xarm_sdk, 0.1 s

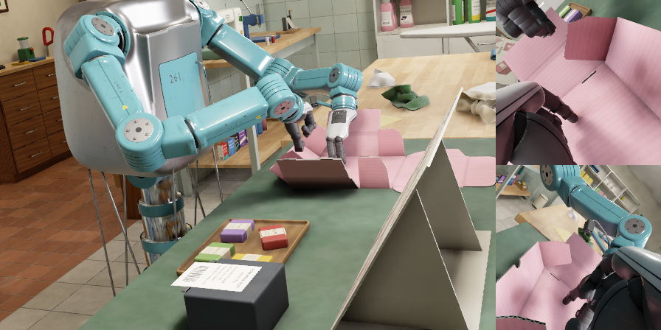R 457 -60 100, 3 33 -94, 7 94 34, 14, tips 15 26 106, 17 68 108, 6 43 74. L 507 21 15, 1 -1 -100, -10 99 -1, 63, tips 14 8 124, 15 -97 125, 6 -43 73. Base. Camera 933 -1423 501, -40 87 -29, 92 38 -13
right.set_servo_cartesian([456.8, -60.1, 99.9, 160.4, 0.2, 175.9])
right.set_gripper_position(127)
right.move_thumb(14.6, 26.2, 106.2)
right.move_index(17.1, 67.8, 107.7)
right.move_middle(6.1, 43.4, 74.0)
left.set_servo_cartesian([507.3, 20.9, 15.0, -179.3, 0.3, -174.3])
left.set_gripper_position(560)
left.move_thumb(14.2, 8.0, 123.8)
left.move_index(15.1, -97.3, 125.3)
left.move_middle(6.2, -43.3, 72.8)
base.move(0.0, 0.0, 0.0)

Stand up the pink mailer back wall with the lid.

right.set_servo_cartesian([453.3, -61.7, 106.9, 160.2, 0.0, 176.0])
right.set_gripper_position(129)
right.move_thumb(16.6, 26.2, 106.2)
right.move_index(16.7, 67.8, 107.7)
right.move_middle(6.1, 43.5, 73.4)
left.set_servo_cartesian([505.0, 23.1, 20.0, -179.9, -0.1, -174.3])
left.set_gripper_position(528)
left.move_thumb(14.6, 4.7, 124.6)
left.move_index(15.1, -96.7, 126.1)
left.move_middle(6.2, -43.4, 72.9)
base.move(0.0, -0.1, 0.0)
